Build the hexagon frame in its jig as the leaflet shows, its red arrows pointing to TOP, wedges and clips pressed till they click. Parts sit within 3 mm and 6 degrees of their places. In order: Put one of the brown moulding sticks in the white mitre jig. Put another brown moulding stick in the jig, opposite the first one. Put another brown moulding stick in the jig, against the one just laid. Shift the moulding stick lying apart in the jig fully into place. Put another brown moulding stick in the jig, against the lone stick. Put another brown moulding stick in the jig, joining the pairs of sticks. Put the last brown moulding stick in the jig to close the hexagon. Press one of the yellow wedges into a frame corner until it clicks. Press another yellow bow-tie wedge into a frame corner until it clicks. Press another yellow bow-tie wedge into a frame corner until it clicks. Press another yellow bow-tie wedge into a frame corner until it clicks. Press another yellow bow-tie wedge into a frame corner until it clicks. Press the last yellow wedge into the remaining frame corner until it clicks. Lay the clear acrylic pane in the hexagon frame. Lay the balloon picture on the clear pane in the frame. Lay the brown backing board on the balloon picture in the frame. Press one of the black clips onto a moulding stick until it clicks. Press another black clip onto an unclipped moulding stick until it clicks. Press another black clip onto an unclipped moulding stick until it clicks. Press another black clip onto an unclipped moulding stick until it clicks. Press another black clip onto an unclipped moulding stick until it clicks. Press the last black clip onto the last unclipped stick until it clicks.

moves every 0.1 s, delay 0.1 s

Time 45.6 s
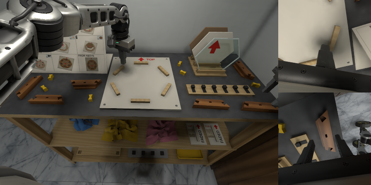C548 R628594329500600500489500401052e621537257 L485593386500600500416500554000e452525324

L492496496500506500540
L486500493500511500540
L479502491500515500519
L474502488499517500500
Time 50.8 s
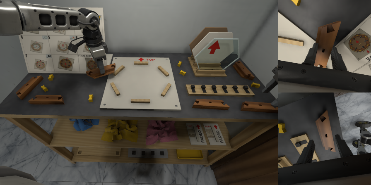C548 R628594329500600500489500401052e621537257 L462595375500600499451500587033e421520317

L534500518501482500500e538506512
L534501517501482500500e539507509
L531501516501481500500
L528500514500482500500
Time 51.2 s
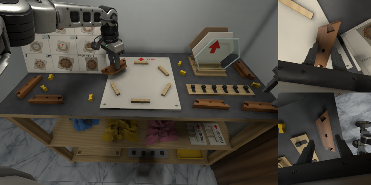C548 R628594329500600500489500401052e621537257 L477595382499600500428500570033e438522323

L521500510500485500500
L513501507501490500500
L505500503501495500500
L501500501
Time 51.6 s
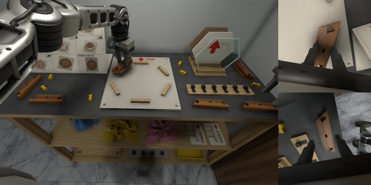C548 R628594329500600500489500401052e621537257 L485595386500600500416500555033e452526324

hold
hold
hold
L498501499500499500500
L497502499
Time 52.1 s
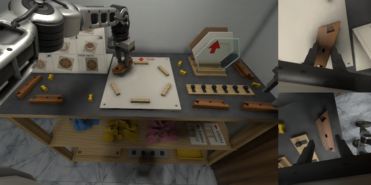C548 R628594329500600500489500401052e621537257 L485595386499600500416499554033e452526324

L497503500
L499505500
L500506500
L500505500
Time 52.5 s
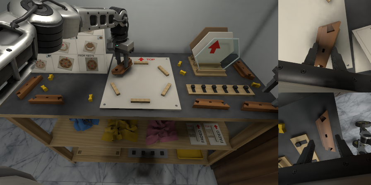C548 R628594329500600500489500401052e621537257 L484597386499600500415500553033e451527324

L500505500
L501506499
L501506499
L501505500
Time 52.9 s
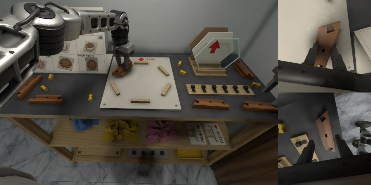C548 R628594329500600500489500401052e621537257 L485600386500600500415500553033e452528324

L500505500
L500505500
L500506500
L500505500
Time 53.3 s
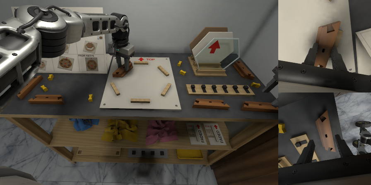C548 R628594329500600500489500401052e621537257 L485602386500600500415500553033e452529324

hold
hold
R496516498
R493530495
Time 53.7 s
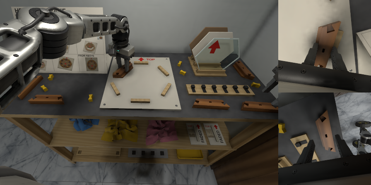C548 R628594329500600500489500401052e621537257 L485603386500600500415500553033e452530324

R496528496499499500500
R499517499
R499510500
R500506500
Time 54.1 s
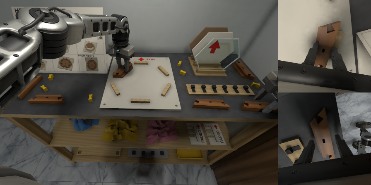C548 R626605328500600500490500401052e621541256 L485603386500600500415500553033e452530324

R500503500
R500501500
R500500500500500500460 L500501500500500500513
R500500500500500500460
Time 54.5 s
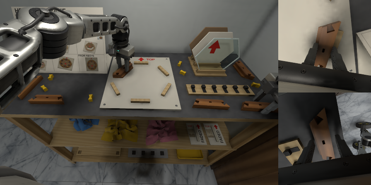C548 R626606328500600500490500401052e621542256 L485603386500600500415500553033e452530324

R500500500500500500462
hold
R500499500 L500499501
R500496500 L500494501
R500490500 L499488500
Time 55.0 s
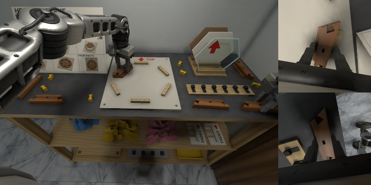C548 R626606327500600500490500401033e621542256 L485603386499600500415500553046e453530324

R497482501500499500500 L495482499500499499500
R493476502500497500500 L489481497500498500506
R483478505500492500500 L475486495500497500500
R472484508500488500500 L462494492500496500500
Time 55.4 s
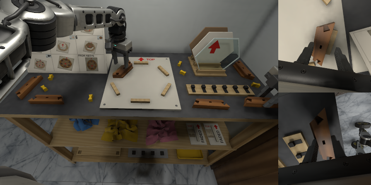C548 R623598328500600500493500400033e621539256 L481595385500600500414500551052e448525324

R460491512500486500500 L453499490500496500500
R454497514500485500500 L449500489500496500500
R452500514500485500500 L448500488499495500500
R452500514500485500500 L448500488499495500500e461493483
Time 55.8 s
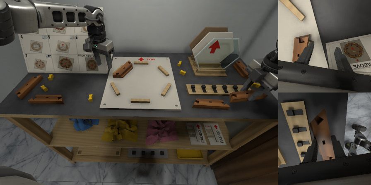C548 R606595334500600500515500401033e618538261 L460594381500600501411500546052e429521320

R451500515500485500500 L447500488500495500500e463494482
R451500515500485500500 L447500489500495500500
R452500514500485500500 L447500489499495500500
R452500514501485501500 L448500488499495500500
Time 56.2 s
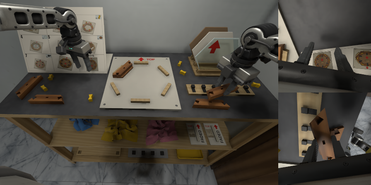C548 R584595340501600500538499407033e610539271 L437594376500600500408500538052e412519313

R452500515501486501500 L448500488500495500500e471508479
R452500515500485500500 L447500488500495500500
R451500514500485500500 L446500488500495500500
R451500514500485500500 L448500489500495501500
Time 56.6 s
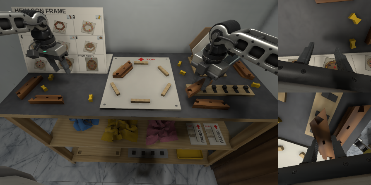C548 R563595347500600500558500418033e598540282 L413595371501600500405500531052e399521304

R452500515501485500500 L448500489500495501500
R452501515501485500500 L448500489500496500500
R455502513500485500500 L449501489499496500500
R460502511500486500500 L453500490499495500500
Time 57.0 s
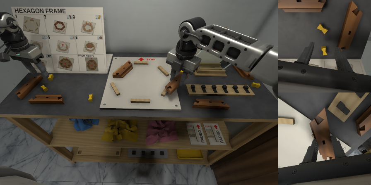C548 R542595354500600500575500434033e580539290 L390594366500600500403500525052e392524296

R472501508500489500500 L465500492500496500500
R483500505501492500500 L478500495500497501500
R493500503 L490500498
R498500501500499500500
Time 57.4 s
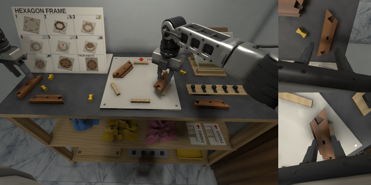C548 R531596357500600500584500446033e566538294 L376595363500600500402500519052e390525294

hold
hold
hold
R500500498
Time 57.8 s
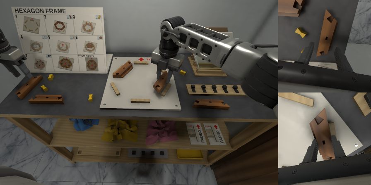C548 R531596357500600500584500446033e565538294 L376595363500600499402500519052e390525294

R499501496
R499502495500499500500
R498502495
R498502496
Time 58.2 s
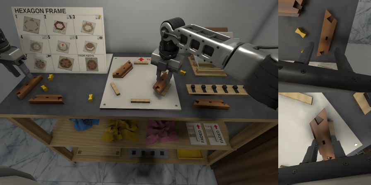C548 R530596355500600500585500447033e567538293 L376595363500600499402500519052e390525294

R499504498
R501506500
R500506500
R499505500
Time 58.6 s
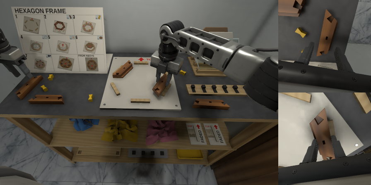C548 R530598355500600500585500447033e568539293 L376595363500600499402500519052e390525294

R499505500
R499505501
R499505501
R500505500
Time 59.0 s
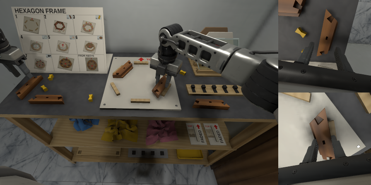C548 R529601355500600500585500447033e567540293 L376595363500600499402500519052e390525294

R500506500
R500506500
R500505500
hold
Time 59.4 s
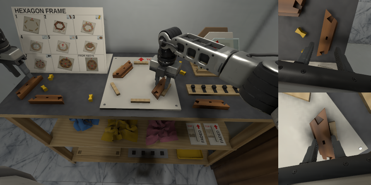C548 R529603355500600500585500447033e566542293 L376595363500600499402500519052e390525294

hold
L499503498
L499507496
L497510492
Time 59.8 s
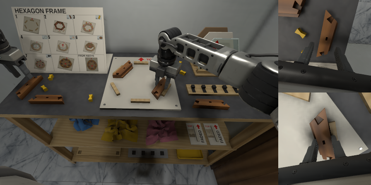C548 R529603355500600500585500447033e566542293 L376595363500600500402500519052e390525294

L496512489
L497513492
L499513497
L500512500
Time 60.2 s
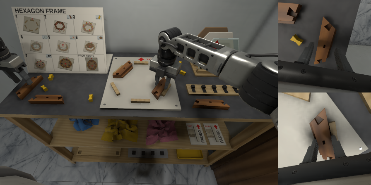C548 R529603355500600500585500447033e566542293 L375601359500600499402500519052e388527291

L501511500
L500508501
L500505500
L500503500
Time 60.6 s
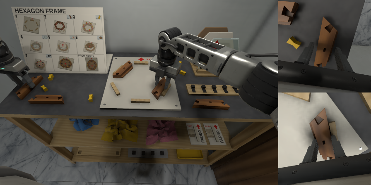C548 R529603355500600500585500447033e566542293 L375605359500600499402500519052e389528292

L500501500
hold
R500501500500500500513 L500500500501499500460
L500500500501499500460
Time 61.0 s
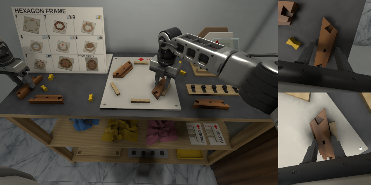C548 R529603355500600500585500447036e566542293 L375606359500600500402500519052e389528292

L500500500500500500460
L500500500500501500490
R500499500 L500499500500500500490
R500495500 L500495500500500500490
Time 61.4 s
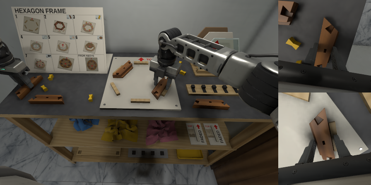C548 R529604355500600500585500447046e566542293 L375606359500600500402500519033e389528292

R501489500 L501489500
R503478498500502500500 L504481500500502500500
R508470496500504500506 L510476499500505499500e497491494
R519468490500509500500 L522480497500509500500e495491491
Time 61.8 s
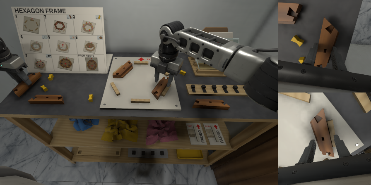C548 R530596354500600500584500445050e568539293 L376599359500600500402500521033e388527290

R531471484500514500500 L535488496499513500500
R540479480500516500500 L546495495499515500500
R544488478499516500500 L552499495500516500500
R544495478499517501500 L554500495500516500500
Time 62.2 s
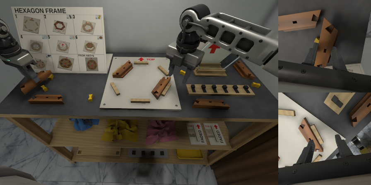C548 R544585347501600501571500430052e584535289 L393595357499600500408500540033e386524287

R540499480500516501500 L554499495500515499500
R530501484499513500500 L554500494500515499500
R518500490499509500500 L553500494500516499500e510494515
R508500496500505500500 L553500495500516500500e513491518
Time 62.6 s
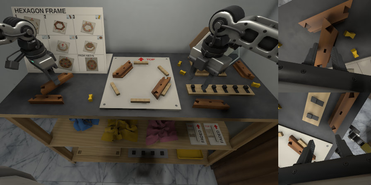C548 R559585339500600500554500416052e600535281 L417595355500600500421499561033e387524290

R503501499 L554500495500516500500
L554500495500515499500
L553500495500515499500
L553500494499516500500
